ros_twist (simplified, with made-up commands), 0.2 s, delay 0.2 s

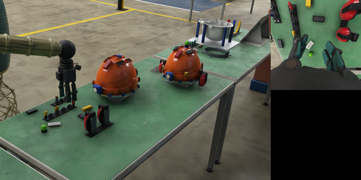R 623 -512 156, 1 0 -100, 57 -82 0, 58. Base. Camera 853 -1924 875, 6 90 -43, 100 -4 5

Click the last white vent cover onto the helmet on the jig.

twist: {linear: {x: 0.006, y: 0.008, z: -0.003}, angular: {x: 0.00, y: 0.00, z: 0.00}}
gripper: {position: 0.058}
cmd_vel: {linear: {x: -0.001, y: 0.000}, angular: {z: -0.02}}
